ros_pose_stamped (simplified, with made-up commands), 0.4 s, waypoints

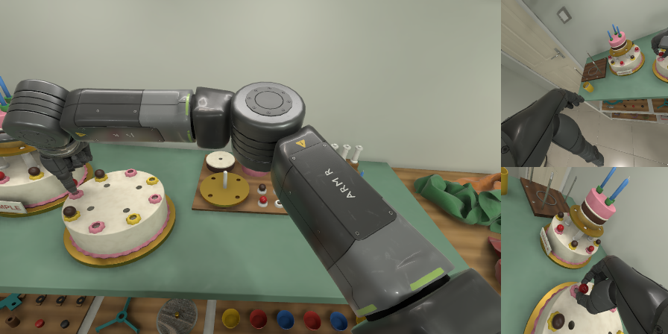R 653 15 118, 1 0 -100, 100 3 1, 5, tips 15 35 124, 15 65 125, 6 45 64, -10 42 57, -21 41 52. L 462 373 356, 0 0 -100, -100 0 0, 96, tips 15 12 123, 21 -106 124, 4 -106 125, -13 -107 122, -28 -104 102. Base. Head -35 30. Camera 141 -49 476, 63 -50 -59, -57 -82 8
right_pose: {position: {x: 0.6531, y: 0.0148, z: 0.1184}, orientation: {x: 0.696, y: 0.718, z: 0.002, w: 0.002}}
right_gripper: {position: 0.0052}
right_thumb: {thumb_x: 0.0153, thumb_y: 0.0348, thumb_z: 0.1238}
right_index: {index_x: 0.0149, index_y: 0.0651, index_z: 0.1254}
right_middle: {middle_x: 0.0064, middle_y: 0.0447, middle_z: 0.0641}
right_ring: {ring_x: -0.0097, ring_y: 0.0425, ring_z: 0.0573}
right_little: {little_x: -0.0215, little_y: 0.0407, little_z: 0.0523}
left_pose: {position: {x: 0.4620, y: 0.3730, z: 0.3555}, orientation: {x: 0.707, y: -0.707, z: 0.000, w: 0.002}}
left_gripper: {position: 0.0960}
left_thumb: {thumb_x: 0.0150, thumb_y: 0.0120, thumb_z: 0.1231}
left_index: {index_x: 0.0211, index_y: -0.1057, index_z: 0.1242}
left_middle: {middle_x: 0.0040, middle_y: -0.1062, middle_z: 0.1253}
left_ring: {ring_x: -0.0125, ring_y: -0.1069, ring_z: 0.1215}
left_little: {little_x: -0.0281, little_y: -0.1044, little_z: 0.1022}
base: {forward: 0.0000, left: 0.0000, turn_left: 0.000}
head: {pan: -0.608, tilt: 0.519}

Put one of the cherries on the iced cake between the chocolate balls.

right_pose: {position: {x: 0.6525, y: 0.0176, z: 0.1044}, orientation: {x: 0.701, y: 0.713, z: 0.002, w: 0.003}}
right_gripper: {position: 0.0000}
right_thumb: {thumb_x: 0.0153, thumb_y: 0.0373, thumb_z: 0.1233}
right_index: {index_x: 0.0154, index_y: 0.0617, index_z: 0.1249}
right_middle: {middle_x: 0.0064, middle_y: 0.0448, middle_z: 0.0641}
right_ring: {ring_x: -0.0097, ring_y: 0.0427, ring_z: 0.0572}
right_little: {little_x: -0.0211, little_y: 0.0408, little_z: 0.0523}
left_pose: {position: {x: 0.4624, y: 0.3733, z: 0.3553}, orientation: {x: 0.707, y: -0.707, z: 0.000, w: 0.001}}
base: {forward: 0.0004, left: 0.0003, turn_left: 0.001}
